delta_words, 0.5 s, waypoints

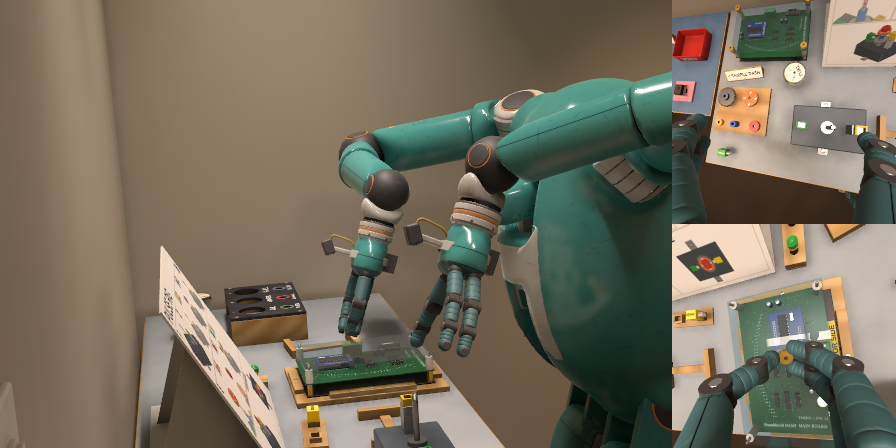R -9 503 1767, -33 92 -23, -6 22 97, 6, tips 0 -13 145, 12 10 147, -12 10 147. L 95 398 1296, -39 87 -29, -20 23 95, 126, tips 0 84 140, 12 -83 141, -12 -83 141. Base. Camera 600, -1 18 98, 100 7 0

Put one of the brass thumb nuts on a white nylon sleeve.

R right 100 near 50 tipaway 15 ccw 19 tipright 14 close 6t500505498i500495498m500496499 L up 1 tipaway 1 tipright 1t500500500i500500500m500500500 B501500500
